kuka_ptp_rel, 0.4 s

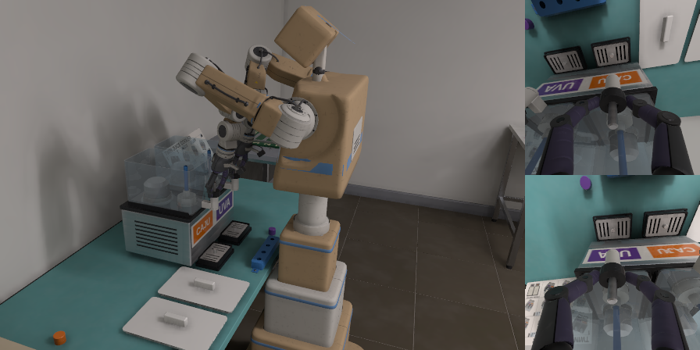R joints 112 -4 -117 119 -65 -7 127, 328 -89 271, 27 -4 -96, 12 99 0, 33, tips 0 -25 145, 0 24 146. L joints 115 -1 -121 123 -57 -10 112, 328 94 271, 27 -4 -96, 12 99 0, 33, tips 0 26 145, 0 -24 146. Torso joints 590. Base. Camera -260 1303 868, 30 -88 -37, -94 -34 3

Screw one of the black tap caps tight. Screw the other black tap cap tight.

R: PTP_REL {A1 -2.45, A2 -5.21, A3 1.87, A4 -10.99, A5 -6.96, A6 10.26, A7 25.95}
R: GRIP(18.3)
R: SET_thumb({thumb_x 0.0, thumb_y -4.8, thumb_z 3.2})
R: SET_index({index_x 0.0, index_y 6.6, index_z 3.9})
L: PTP_REL {A1 -1.29, A2 9.88, A3 -2.33, A4 0.96, A5 8.85, A6 -0.25, A7 -41.56}
L: GRIP(18.3)
L: SET_thumb({thumb_x 0.0, thumb_y 2.8, thumb_z 2.0})
L: SET_index({index_x 0.0, index_y -5.7, index_z 3.3})
SET_torso({t1 1.2})
